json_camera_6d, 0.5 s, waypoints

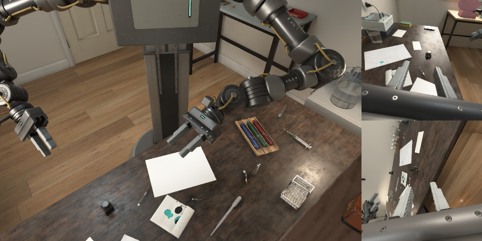R -405 87 741, 61 79 -7, -66 55 51, 36. L -9 74 682, -74 66 -15, -57 -49 66, 50. Base. Camera 707, 0 -71 -71
{"right": {"position": [-0.405, 0.087, 0.741], "rotation": [-0.439, 0.269, -0.857, -0.657, 0.554, 0.511], "gripper": 0.036}, "left": {"position": [-0.009, 0.074, 0.682], "rotation": [-0.361, -0.574, -0.735, -0.567, -0.490, 0.662], "gripper": 0.050}, "base": [0.000, 0.000, 0.000]}

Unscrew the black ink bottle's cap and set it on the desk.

{"right": {"position": [-0.354, 0.111, 0.725], "rotation": [-0.771, 0.520, -0.367, -0.401, 0.051, 0.915], "gripper": 0.036}, "left": {"position": [-0.119, 0.135, 0.693], "rotation": [-0.335, -0.442, -0.832, -0.698, -0.477, 0.534], "gripper": 0.050}, "base": [0.000, 0.000, 0.000]}
